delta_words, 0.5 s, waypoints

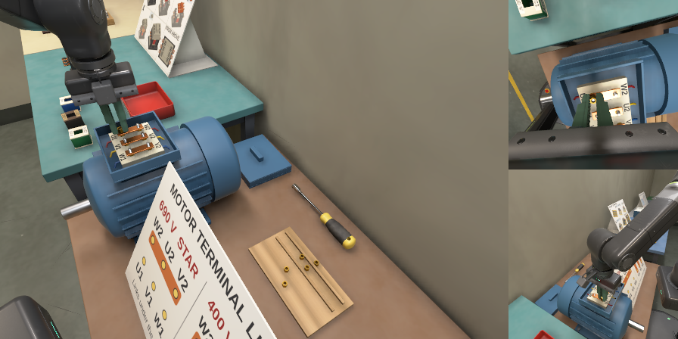R -275 372 506, 0 100 0, 92 0 40, 9. Base. Camera 629, 1 70 71, 100 -1 0

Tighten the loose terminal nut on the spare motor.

R right 0 cw 15 open 15 B500500500
